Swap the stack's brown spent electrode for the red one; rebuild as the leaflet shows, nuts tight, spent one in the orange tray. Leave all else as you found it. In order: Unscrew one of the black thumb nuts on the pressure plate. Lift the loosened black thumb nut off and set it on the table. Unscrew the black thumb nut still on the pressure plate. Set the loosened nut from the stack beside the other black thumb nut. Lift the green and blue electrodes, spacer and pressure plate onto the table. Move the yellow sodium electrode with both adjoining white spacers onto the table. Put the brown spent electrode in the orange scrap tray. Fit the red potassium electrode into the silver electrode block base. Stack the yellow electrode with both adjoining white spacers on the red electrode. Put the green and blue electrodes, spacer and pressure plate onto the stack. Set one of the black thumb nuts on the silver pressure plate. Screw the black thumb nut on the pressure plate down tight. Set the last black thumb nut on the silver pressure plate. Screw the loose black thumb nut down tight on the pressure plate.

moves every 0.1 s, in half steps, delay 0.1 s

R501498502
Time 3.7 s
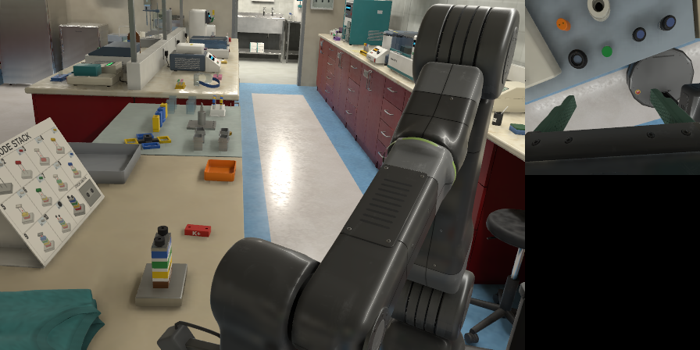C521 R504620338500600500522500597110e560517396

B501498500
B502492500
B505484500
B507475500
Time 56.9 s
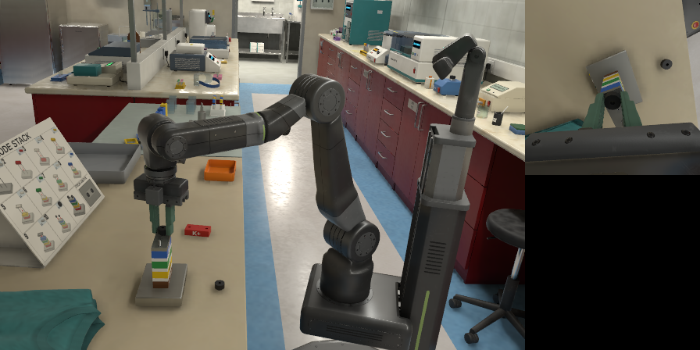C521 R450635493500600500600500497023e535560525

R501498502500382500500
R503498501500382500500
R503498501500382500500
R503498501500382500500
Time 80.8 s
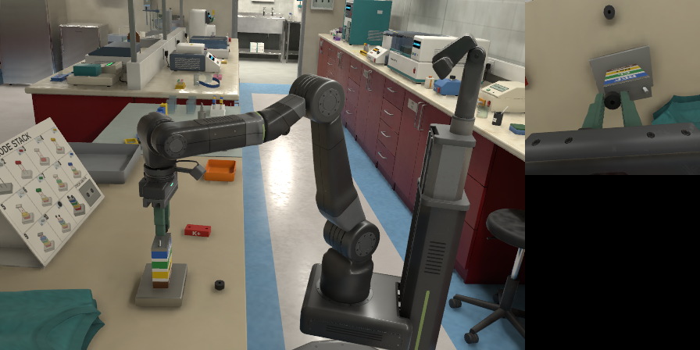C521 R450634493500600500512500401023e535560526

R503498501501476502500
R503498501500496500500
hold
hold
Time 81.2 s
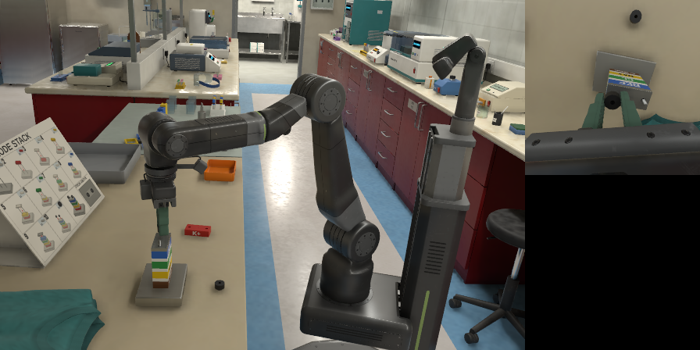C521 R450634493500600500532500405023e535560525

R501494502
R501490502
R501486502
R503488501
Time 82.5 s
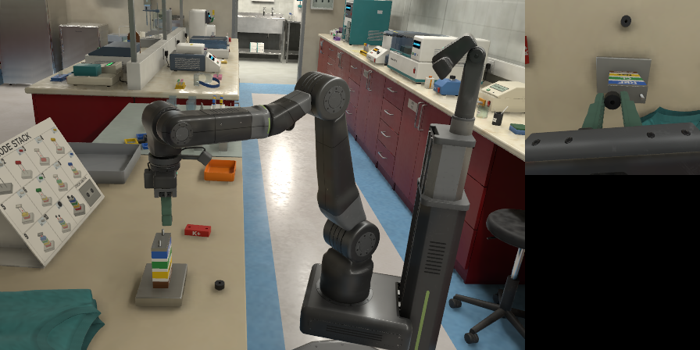C521 R455628494500600500503500400023e541558529

R550516510500596500500
R544518507500598500500
R536518504500598500500
R530516500500598500500
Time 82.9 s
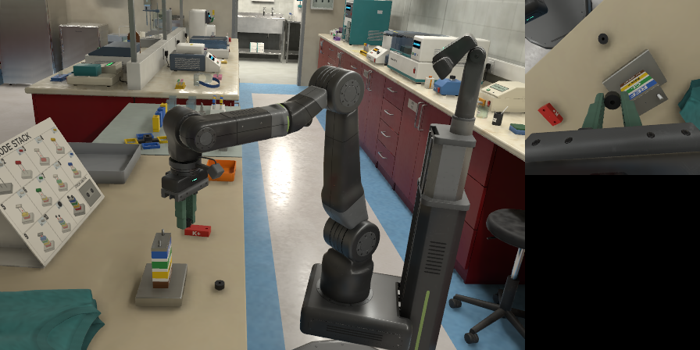C521 R465632496500600500436500423023e549555532

R527518497500598500500
R524518496500598500500
R524516496498598501500
R523516497498598501500
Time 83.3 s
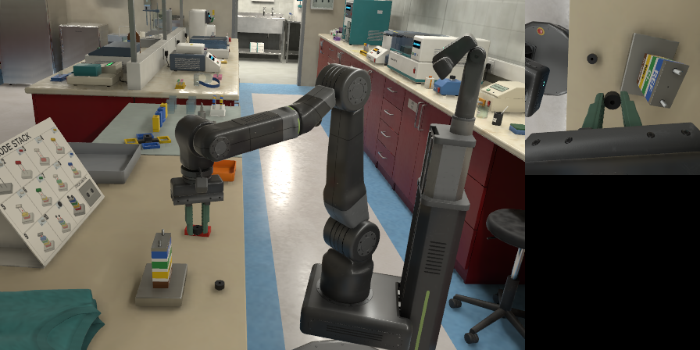C521 R470636495500600500401500486023e552554533

R520518496499596498500
R517518493499596498500
R511518489500598500500
R505518485500598500500
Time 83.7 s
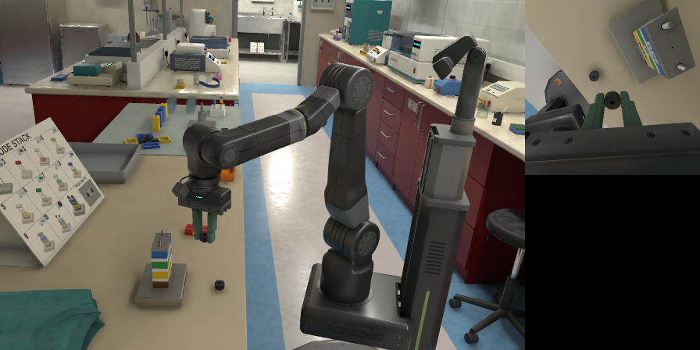C521 R474640493500600500417500556023e553554533

R498520484500598500500
R492528482498596501500
R490558482498580501500
R493586488500558500500
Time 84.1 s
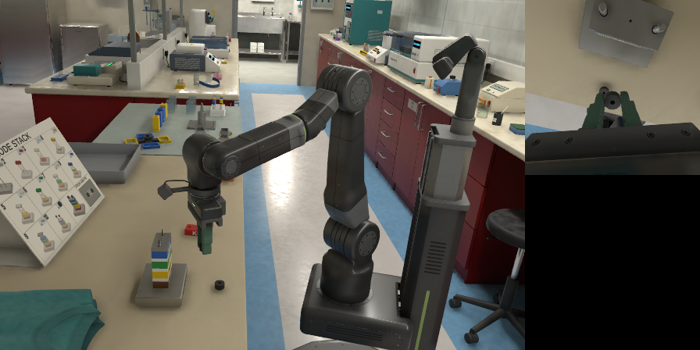C521 R473646489500600500475500597023e549556529

R497592493500532500500
R500580500
R501554502
R501530502
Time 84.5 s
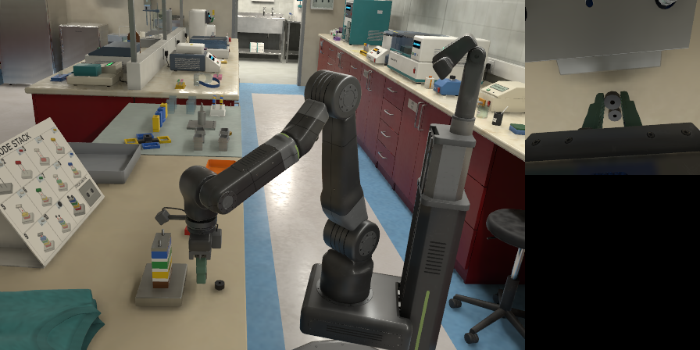C521 R472665488500600500495500600023e542558524

R503512501
hold
R501500502
R501500502
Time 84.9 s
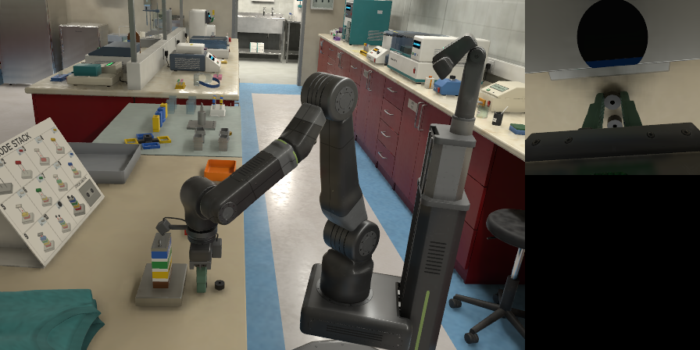C521 R472667488500600500495500600023e542559523

R501500502500500500540
R501500502500500500540
R501500502500500500540
R501500502500500500540
R501498502500500500529
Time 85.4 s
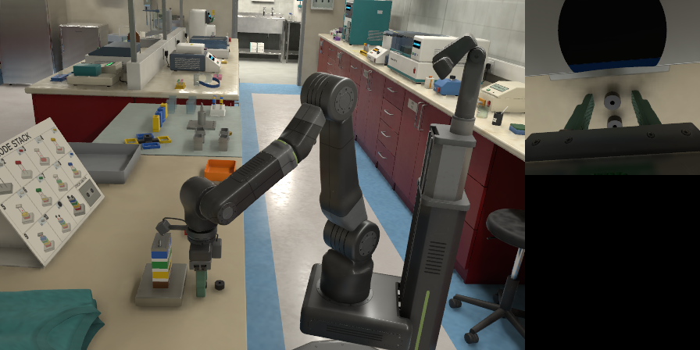C521 R472668488500600500495500600063e541559523

hold
hold
hold
R498492501500500504500
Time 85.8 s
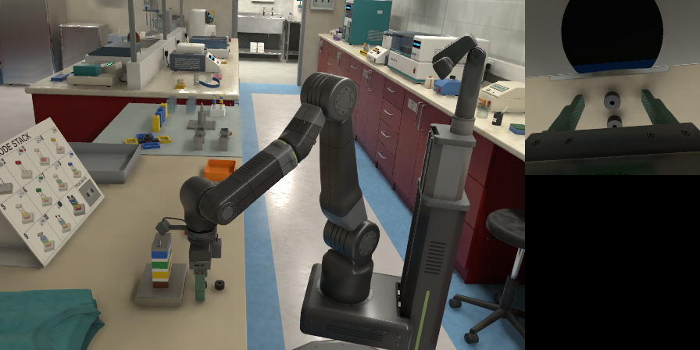C521 R472668488500600500495500600084e541559523

R485464500499500518500
R471428499498500536500
R461400499497502549500
R456388499497500555500
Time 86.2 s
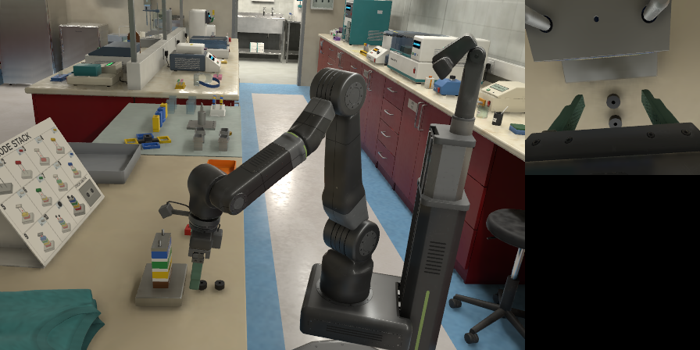C521 R466654488477597499495500600084e551555530

R459398500497500549500
R470420500497500538500
R483456501499500522500
hold
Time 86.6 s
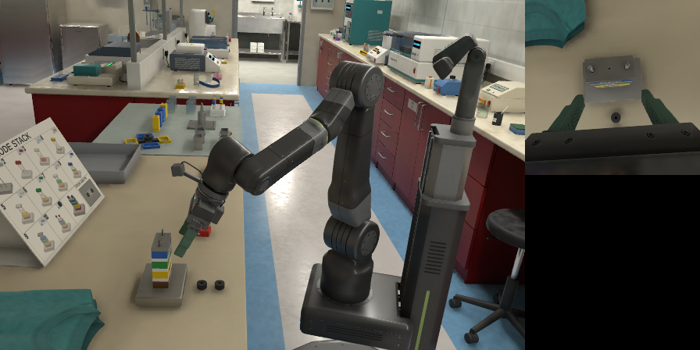C521 R460637487451587497495500600084e560553537

hold
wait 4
R499500503
hold
hold
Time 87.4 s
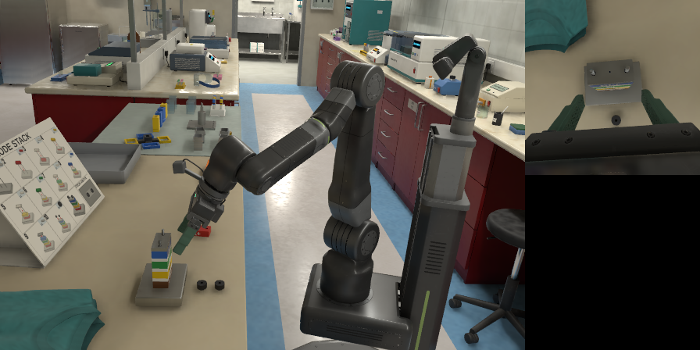C521 R459637488450587497495500600084e560553537

hold
R485512500
R469526498
R461532499
R462530498
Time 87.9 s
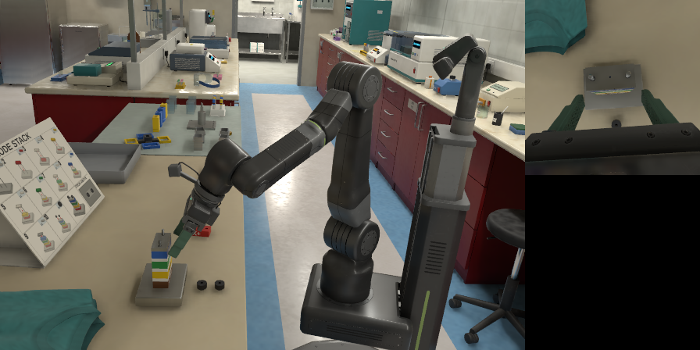C521 R455641487450587497495500600084e555554533

R465530499
R470526500
R483514501
hold
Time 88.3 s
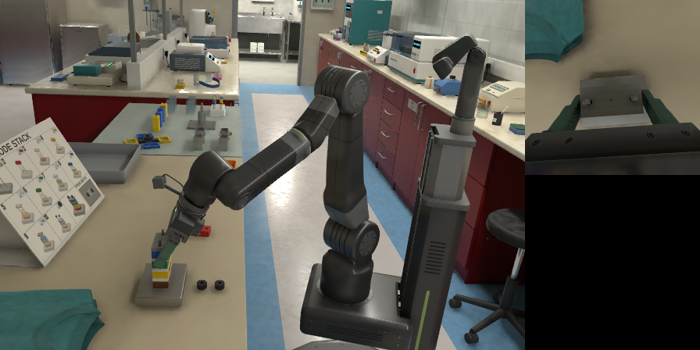C521 R448647487451587497495500600084e548556529

hold
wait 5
R501498502500500500494
hold
hold
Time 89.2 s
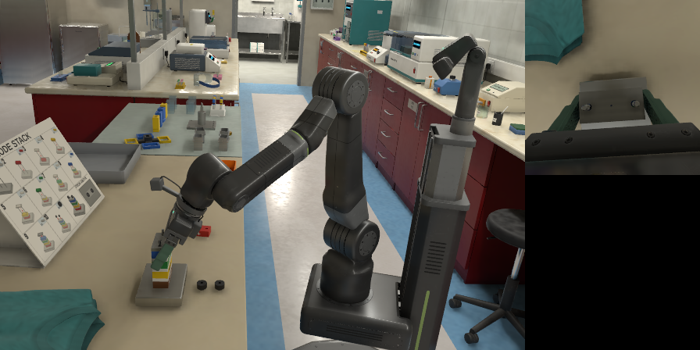C521 R448647487450587497495500600084e549556529

hold
R503498501501500502494
hold
R501498502500500500494
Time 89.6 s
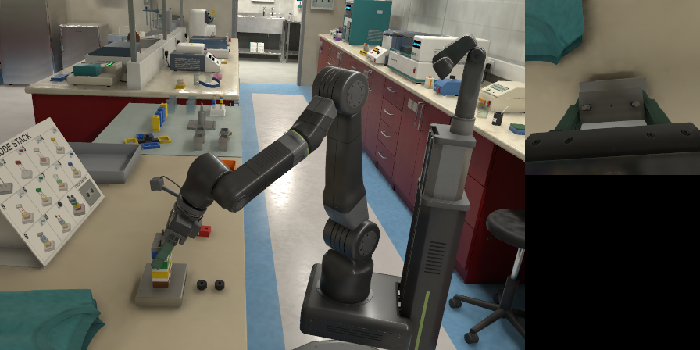C521 R448647487450586498495500600072e549556529

hold
R501500502500500500494
hold
R501488502
R501466502
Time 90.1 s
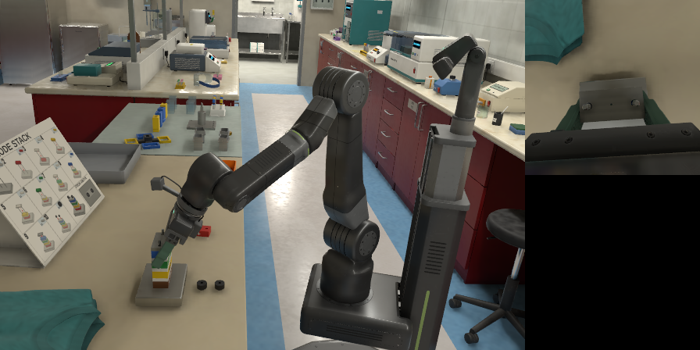C521 R448647487450586498495499600070e549556529

R500444500
R503438501
R503436501
R501436502
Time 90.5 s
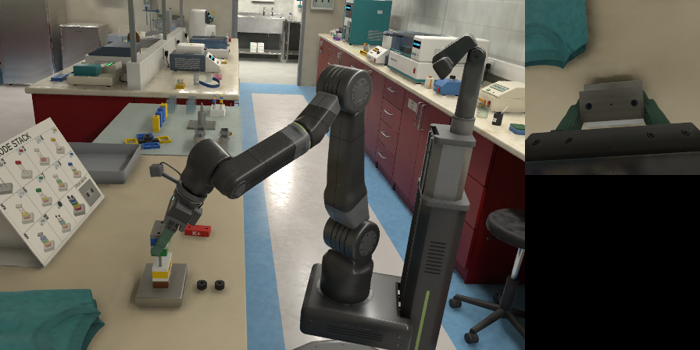C521 R448636487450587498495500600070e553555532

R515448509
R538468523
R560496540
R569526551
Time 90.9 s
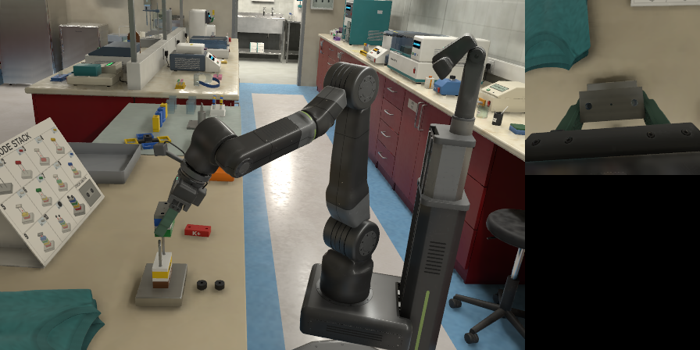C521 R453627490450586498495500600070e560553538

R570546558
R564558560
R556566561
R548572558499500498500
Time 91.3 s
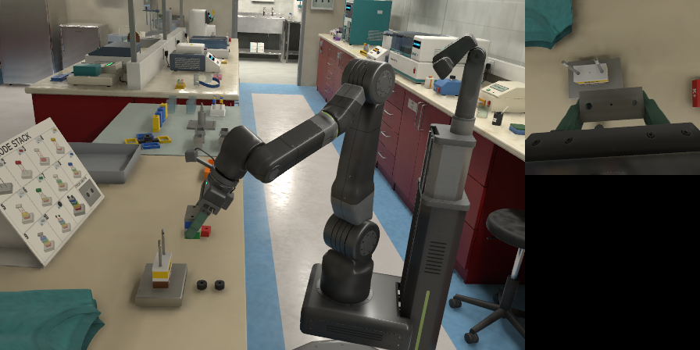C521 R467638502450586498495500600070e571552547

R525576544
R491578519
R475570502
R484556498
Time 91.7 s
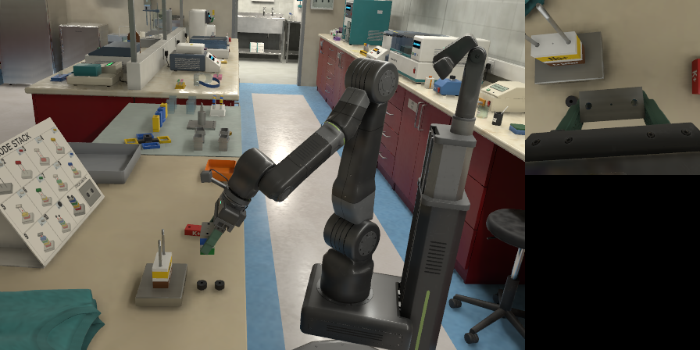C521 R470655509450587497495500600070e565552543

R497532499
R503512501
hold
hold
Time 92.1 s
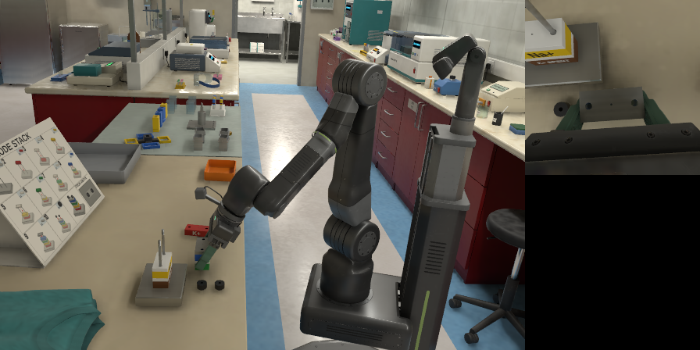C521 R468662509450587497495500600070e562553540

hold
R500510500
R500522500
R501524502
R501516502
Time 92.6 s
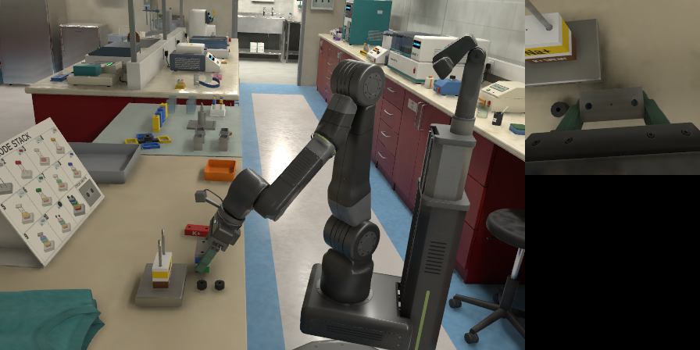C521 R468665509450587497495500600070e559553538

hold
hold
R501502502500500500514
hold
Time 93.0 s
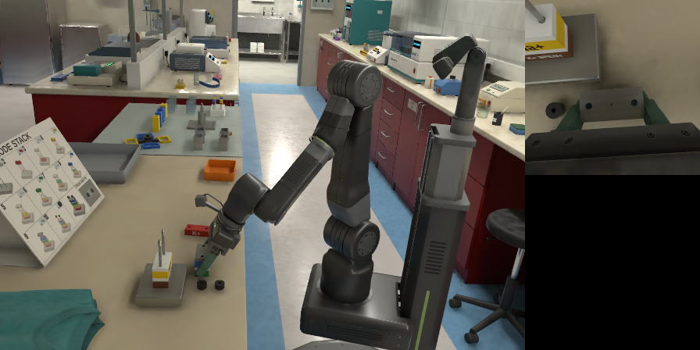C521 R468666509450587498495500600070e558553538

hold
hold
hold
R500500500
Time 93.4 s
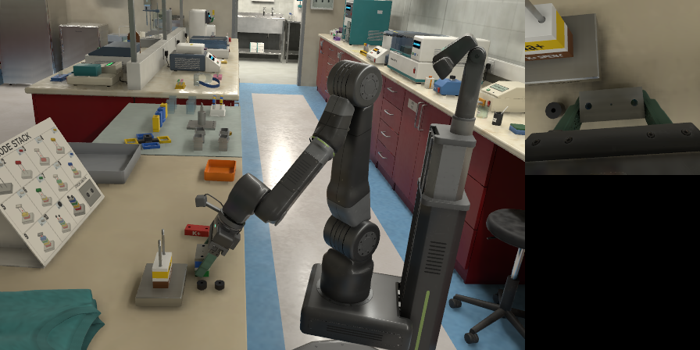C521 R468666509450587498495500600084e558553538

R502494499
R511470500
R520442502
R539422505499500503500
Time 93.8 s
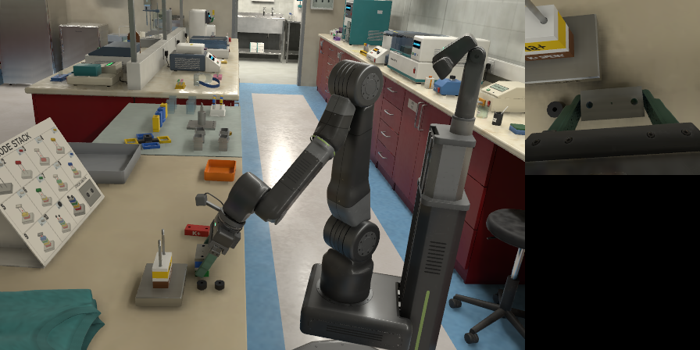C521 R470662509450587498495500600084e564552542

R547420498
R519440464500500506500
R479466424499500509500
R448484411499500509500
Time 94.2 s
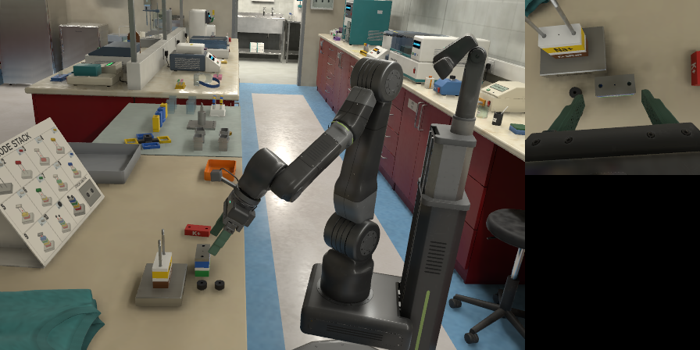C521 R475647504446584497495500600084e571552547

R436490420499500507500
R439494443500500504500
R452494464499500503500
R473496483
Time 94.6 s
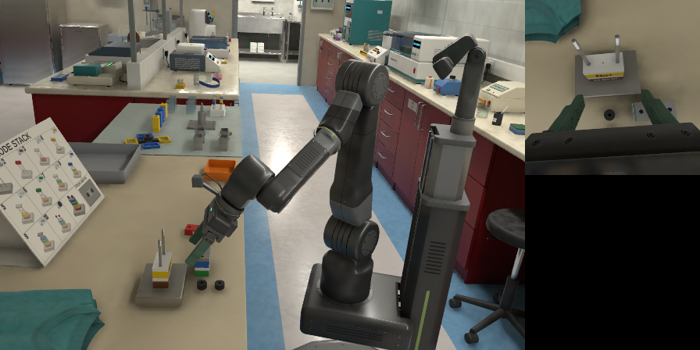C521 R463646489443582498495500600084e560553536

hold
hold
hold
R486512502
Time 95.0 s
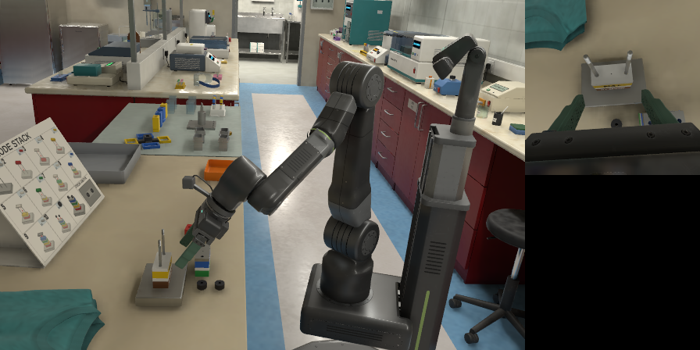C521 R461645487443582497495500600084e559553536

R468526501
R461532499
R463530500
R465528499
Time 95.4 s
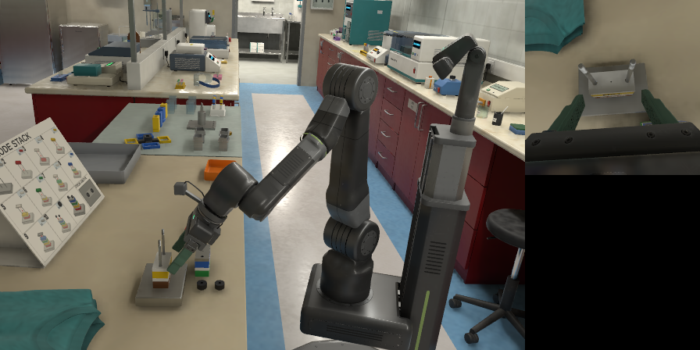C521 R454651487443582497495500600084e552555530

R470526500
R483516501
hold
hold
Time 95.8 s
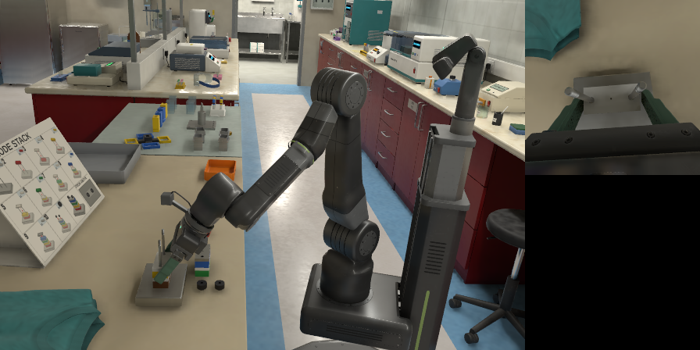C521 R449656487443582497495500600084e547556527

hold
R501498502500500500494
hold
hold
hold
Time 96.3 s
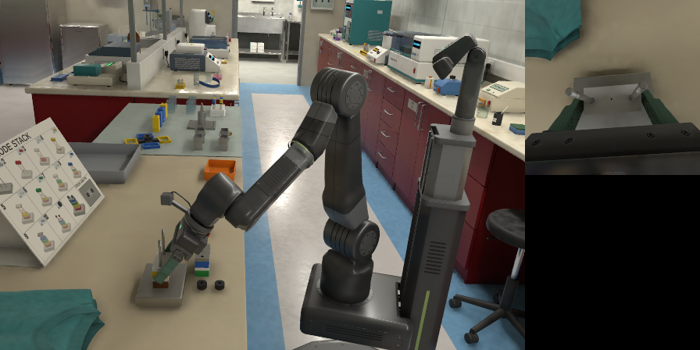C521 R449655487443582497495500600079e547556527

R501500502500500500494
hold
R501498502500500500494
hold
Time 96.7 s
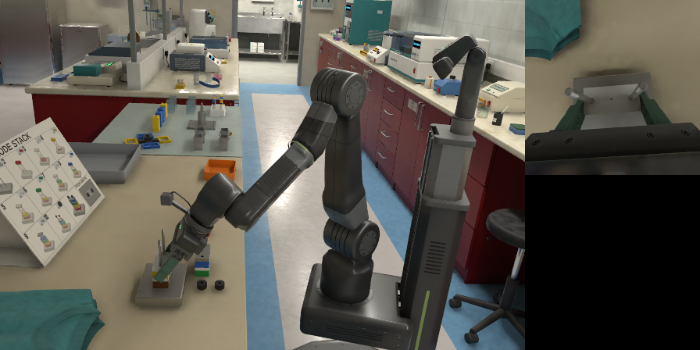C521 R449655487443582497495500600069e547556527

R503494501500500500494
R503472501
R501450502
R501438502
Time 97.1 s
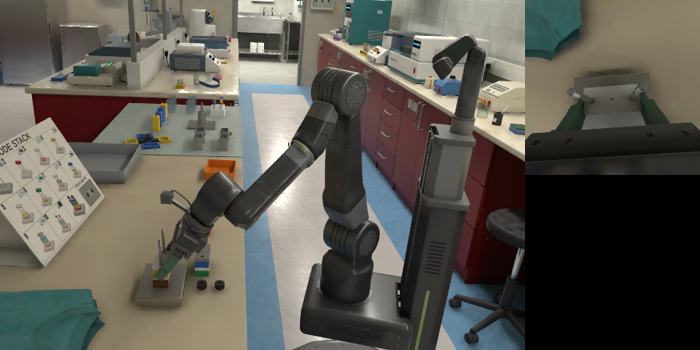C521 R449652487443582497495500600070e550556529

R501434502
R503434501
R503434501
R501436502
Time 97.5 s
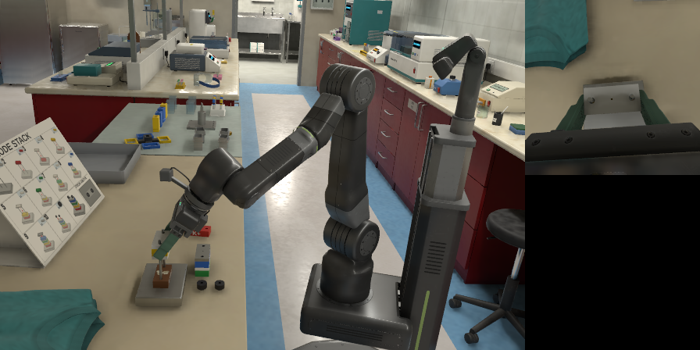C521 R449638487443582497495500600070e555554533

R505438502
R529458507
R555484512
R570522501
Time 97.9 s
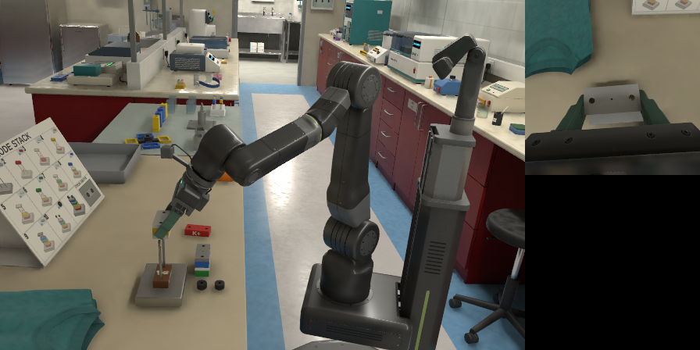C521 R453628488443582497495500600070e561553538

R575552482
R570568464
R560574457500500500500
R551576451
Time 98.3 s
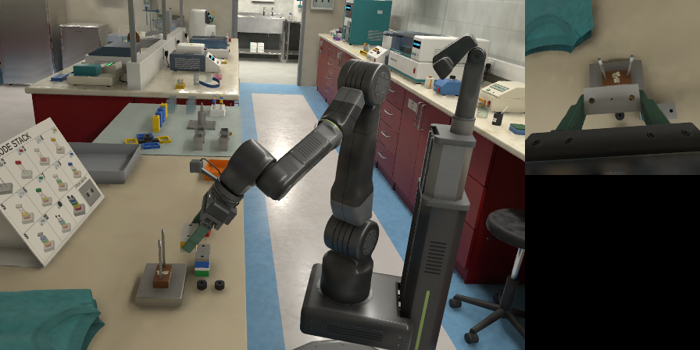C521 R468639483442582498495500600070e563553538

R541574444
R511566439
R484554442
R482548462
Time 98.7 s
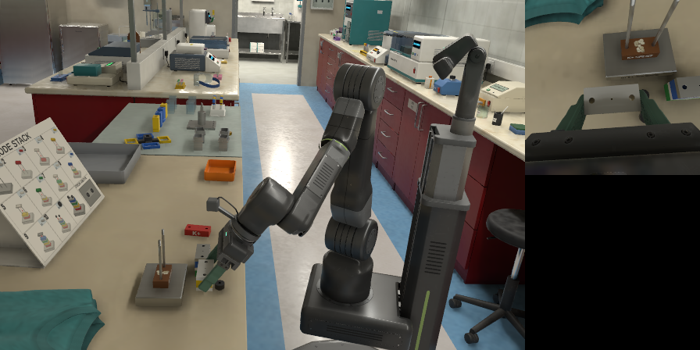C521 R474654470443582498495499600070e556555525

R493540488
R498522501
R501506502
hold
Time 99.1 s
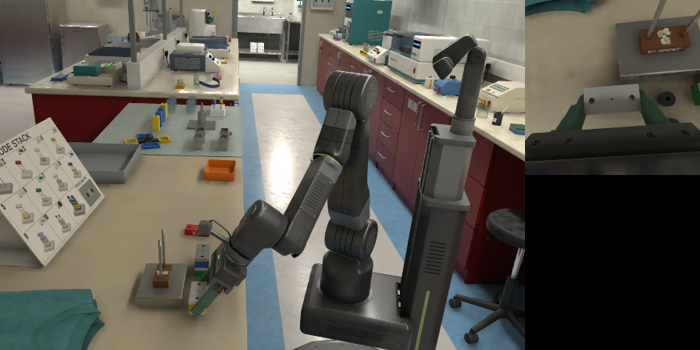C521 R472662467443582497495500600070e553557521

hold
R501512502
R499524503
R499522503
